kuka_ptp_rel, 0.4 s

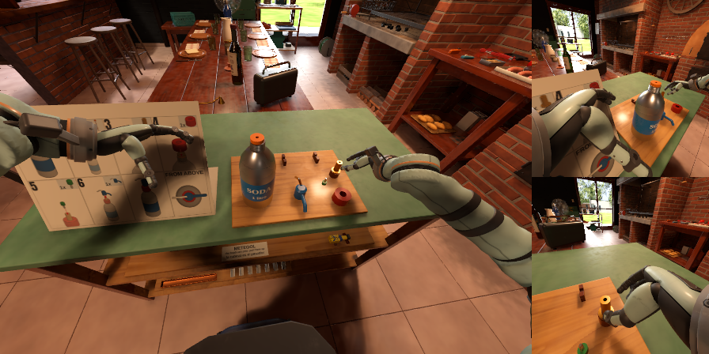R joints 21 68 -5 123 56 -76 125, 553 -334 83, 47 47 -74, 71 -71 0, 23, tips 13 14 104, 13 64 105, 5 36 62. L joints 56 70 -20 122 116 -66 72, 471 114 221, -26 -70 -67, -94 35 0, 81, tips 13 24 95, 17 -102 96, 4 -104 97. Torso joints 157. Base. Camera 204 -13 466, 64 -12 -76, -14 -99 4

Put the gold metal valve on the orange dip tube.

R: PTP_REL {A1 2.62, A2 -3.70, A3 -3.89, A4 -2.13, A5 -3.85, A6 -0.17, A7 -0.09}
R: GRIP(18.9)
R: SET_thumb({thumb_x 0.1, thumb_y 0.8, thumb_z 0.2})
R: SET_index({index_x 0.1, index_y -1.3, index_z 0.2})
R: SET_middle({middle_x 0.0, middle_y 0.2, middle_z 0.0})
L: PTP_REL {A1 -0.03, A2 0.06, A3 0.05, A4 0.11, A5 -0.01, A6 0.03, A7 0.06}
